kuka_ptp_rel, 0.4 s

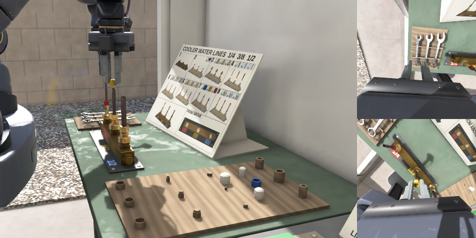R joints -37 54 20 81 -31 67 15, 381 157 976, 0 0 -100, 82 -57 0, 16. L joints 34 24 -1 89 -20 57 -26, 409 492 949, -1 0 -100, 0 -100 0, 24. Torso joints 529. Base. Camera 195 -843 1131, 34 91 -26, 94 -35 1

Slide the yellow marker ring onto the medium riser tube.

R: PTP_REL {A1 0.18, A2 1.75, A3 -0.86, A4 1.23, A5 -0.86, A6 -2.96, A7 0.66}
R: GRIP(12.5)
